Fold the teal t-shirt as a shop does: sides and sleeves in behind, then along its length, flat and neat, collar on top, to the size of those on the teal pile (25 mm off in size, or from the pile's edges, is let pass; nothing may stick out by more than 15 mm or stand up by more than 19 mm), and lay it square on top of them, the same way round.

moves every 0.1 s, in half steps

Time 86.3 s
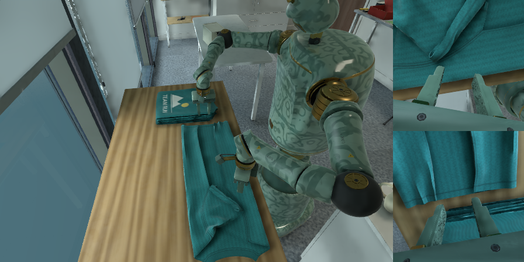C543 R502682476500600499401500487039e533611540 L536682366500600500532500595043e582609312

L485504489500488500504
L475508484500482500500
L466512479500476500500
L460514473500470500500
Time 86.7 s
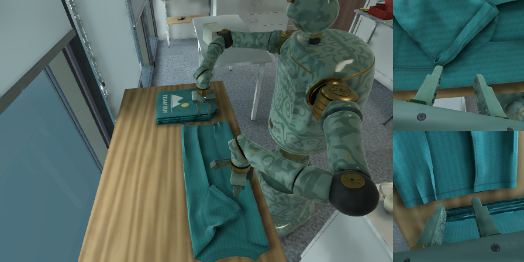C543 R502682476500600499401500487039e533611540 L531683362500600500519500598047e580609313

L457514471499468502505
L457514471499466502500
L457514471500468500503
L457514471500468500500
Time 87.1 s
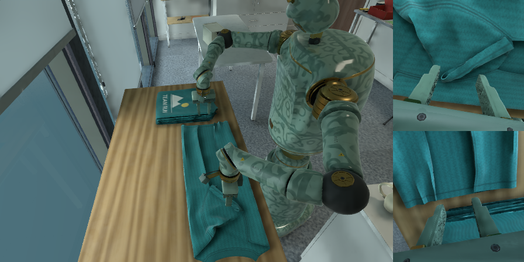C543 R502682476500600499401500487039e533611540 L522687356500600500495500600055e577610314

L455514470499468502503
L455514470499468502500
L457514471499468502503
L457514471499466502500
